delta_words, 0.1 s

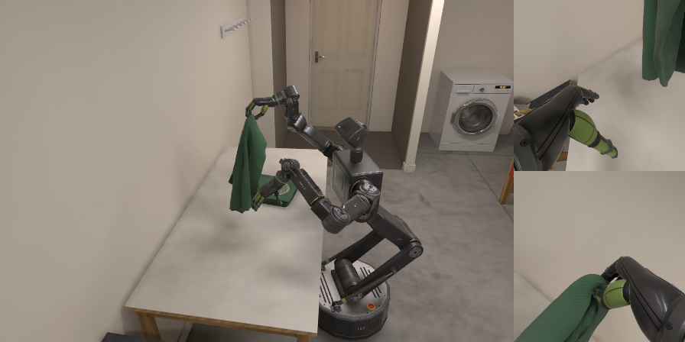R -60 591 1567, -58 80 -15, -81 -59 -6, 4, tips 17 42 123, 15 62 126, 3 59 125, -13 53 122, -27 55 109. L -3 918 1320, 0 100 0, 99 0 11, 96, tips 15 12 123, 21 -106 124, 4 -106 125, -13 -107 122, -28 -104 102. Base. Camera 1201, -3 49 87, 100 6 0

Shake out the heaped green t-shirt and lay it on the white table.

R left 3 up 33 away 2 tipnear 1 tipleft 5 close 4t503529484i504476490m501491495r500500500 L left 2 down 1 away 1 tipaway 0 B501500500
